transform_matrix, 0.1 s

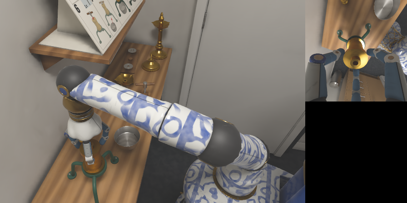R 506 219 201, 0 0 -100, -99 -11 0, 61, tips 0 -40 146, 33 19 146, -32 19 146. Base. Camera 210 516 773, 26 -68 -69, -92 -40 5
matrix: 0.112 -0.994 0.000 0.506 -0.994 -0.112 -0.005 0.219 0.005 0.001 -1.000 0.201; gripper: 0.061; thumb: 0.000 -0.040 0.146; index: 0.033 0.019 0.146; middle: -0.032 0.019 0.146
base: 0.000 0.000 0.000

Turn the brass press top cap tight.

matrix: 0.114 -0.993 -0.001 0.506 -0.993 -0.114 -0.005 0.219 0.005 0.002 -1.000 0.201; gripper: 0.070; thumb: 0.000 -0.044 0.146; index: 0.037 0.021 0.146; middle: -0.036 0.021 0.146
